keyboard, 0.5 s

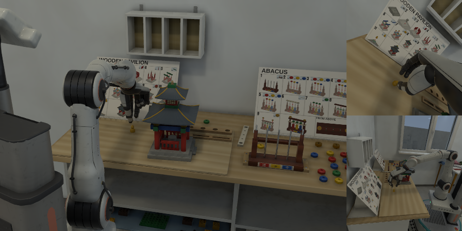R -177 664 1556, 3 100 9, 19 -9 98, 23, tips 22 44 177, 34 88 178, 9 89 178, -14 57 93, -31 55 84. Base. Camera 751, 0 39 92, 100 -1 0

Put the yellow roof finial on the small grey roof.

> a1 f9
